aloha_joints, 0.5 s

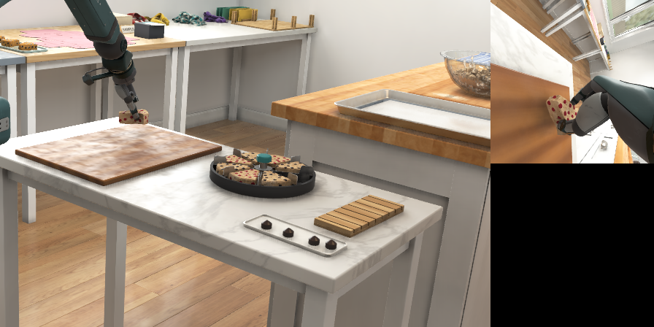R joints -1 62 70 5 -37, 800 0 71, 20 -36 -91, 87 49 0, 20, tips 16 19 124, 16 66 126, 6 43 69. Torso joints 670. Base. Camera -882 -834 534, 91 28 -30, 32 -94 8
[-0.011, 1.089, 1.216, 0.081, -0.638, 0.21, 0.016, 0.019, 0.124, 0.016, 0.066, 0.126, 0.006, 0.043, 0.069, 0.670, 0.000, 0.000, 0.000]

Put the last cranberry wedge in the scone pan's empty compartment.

[0.139, 0.968, 1.386, 0.031, -0.632, 0.05, 0.015, 0.024, 0.124, 0.016, 0.062, 0.125, 0.006, 0.043, 0.069, 0.670, 0.000, 0.000, 0.000]
